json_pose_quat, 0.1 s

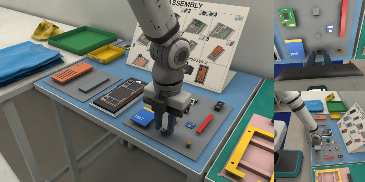R 518 -93 27, -1 0 -100, 13 -99 0, 26. Base. Camera 137 -374 450, 59 60 -54, 70 -71 -2
{"arm": {"position": [0.518, -0.093, 0.027], "rotation": [0.001, -0.998, -0.065, 0.004], "gripper": 0.026}, "base": [0.000, 0.000, 0.000]}

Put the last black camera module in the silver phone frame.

{"arm": {"gripper": 0.009}}
